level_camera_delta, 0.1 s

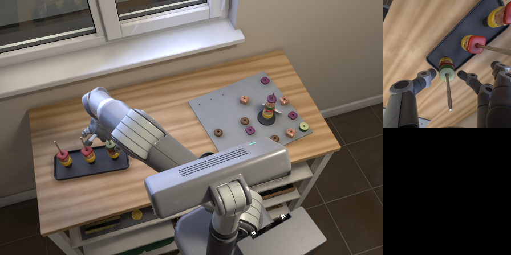R -319 1302 769, -4 100 3, -81 -5 58, 50, tips 0 -38 176, 30 106 171, 0 35 178, -30 106 171. Base. Camera 2266, 0 84 54, 100 0 0

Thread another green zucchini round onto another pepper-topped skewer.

R500491500500500500503t500499500i500516489m500501500r500516489 B500500500
